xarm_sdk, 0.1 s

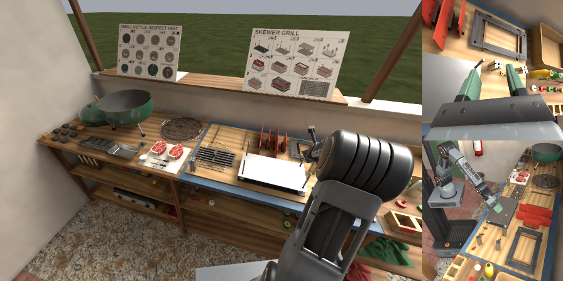R 525 -353 196, 62 -48 -62, -14 -84 52, 50. Base. Camera 25 158 718, 77 -7 -63, -9 -100 0
arm.set_servo_cartesian([525.4, -353.1, 196.3, 139.9, -36.2, 17.2])
arm.set_gripper_position(451)
base.move(0.0, 0.0, 0.0)

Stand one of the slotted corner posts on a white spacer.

arm.set_servo_cartesian([535.4, -375.2, 195.7, 151.0, -36.6, 5.8])
